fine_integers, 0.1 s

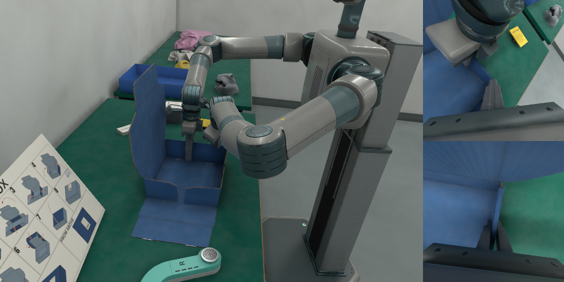R 562 16 20, 0 0 -100, -13 -99 -1, 14. L 456 43 97, -3 -56 -83, -61 -65 46, 0. Base. Camera 548 1133 715, -6 -87 -48, -100 2 8
56159,1566,1951,-31294,2085,-72,1379,45650,4298,9655,24267,-8296,2186,0,0,0,0

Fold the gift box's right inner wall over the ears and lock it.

56194,1616,2133,-31315,2263,-57,809,45560,4306,8872,24564,-8390,2094,0,2,-5,1
